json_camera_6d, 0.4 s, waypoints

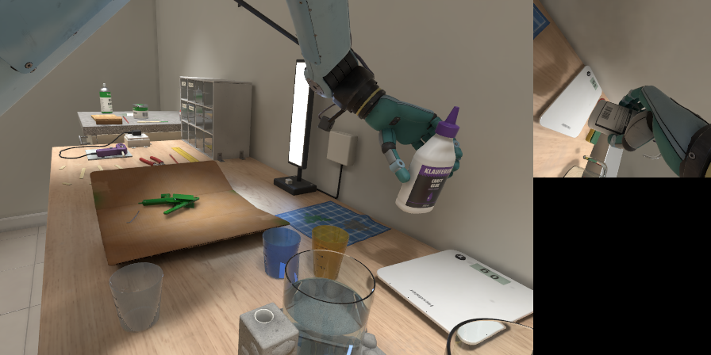R 254 -6 512, 18 87 -46, 95 -2 32, 58, tips 16 10 124, 21 83 125, 4 83 125, -12 83 122, -27 83 110. Camera 1133, 6 -95 -31
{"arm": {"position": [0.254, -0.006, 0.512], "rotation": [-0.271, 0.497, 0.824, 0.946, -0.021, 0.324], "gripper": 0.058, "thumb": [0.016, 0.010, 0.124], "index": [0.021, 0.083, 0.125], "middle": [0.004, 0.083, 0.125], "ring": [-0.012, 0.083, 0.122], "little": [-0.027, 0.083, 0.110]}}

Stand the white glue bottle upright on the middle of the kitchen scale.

{"arm": {"position": [0.308, 0.073, 0.493], "rotation": [-0.196, 0.659, 0.726, 0.956, -0.035, 0.291], "gripper": 0.043, "thumb": [0.016, 0.030, 0.121], "index": [0.021, 0.071, 0.124], "middle": [0.004, 0.077, 0.124], "ring": [-0.012, 0.081, 0.122], "little": [-0.027, 0.083, 0.110]}}
